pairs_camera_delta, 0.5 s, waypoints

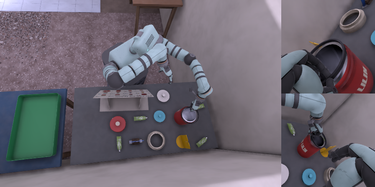R 159 -111 891, -10 32 94, 65 74 -18, 81, tips 13 -10 103, 18 89 104, 3 90 105. L 389 109 1058, -10 26 96, 17 -95 27, 0, tips 14 -31 90, 16 -44 92, 6 -38 52. Base. Camera 1172, 10 -32 -94

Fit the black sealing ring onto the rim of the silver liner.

R: position x=+0 y=+0 z=+0 rotation rx=+0.2 ry=+0.0 rz=+0.0 | L: position x=+1 y=-9 z=+8 rotation rx=-0.4 ry=-0.3 rz=+0.0 grip=+1 thumb thumb_x=+2 thumb_y=-7 thumb_z=-3 index index_x=+2 index_y=+8 index_z=-5 middle middle_x=+0 middle_y=+1 middle_z=+1 | base forward=+0 left=+0 turn_left=+0.0
